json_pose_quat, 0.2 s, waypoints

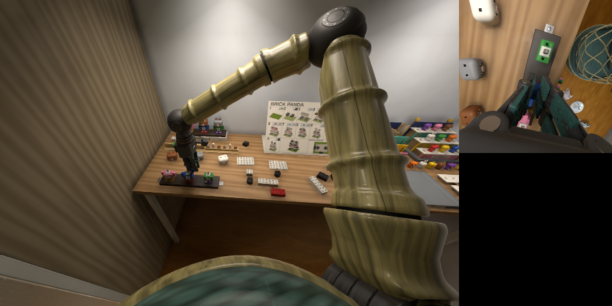R 640 -1 872, -1 -4 -100, -93 37 0, 12. Base. Head -16 41. Camera 129 -25 1376, 72 -21 -66, -28 -96 0
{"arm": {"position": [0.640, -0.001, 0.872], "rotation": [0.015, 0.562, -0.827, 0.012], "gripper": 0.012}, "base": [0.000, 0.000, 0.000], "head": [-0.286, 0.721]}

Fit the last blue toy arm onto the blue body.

{"arm": {"position": [0.637, -0.004, 0.852], "rotation": [0.019, 0.562, -0.827, 0.011], "gripper": 0.000}, "head": [-0.283, 0.721]}
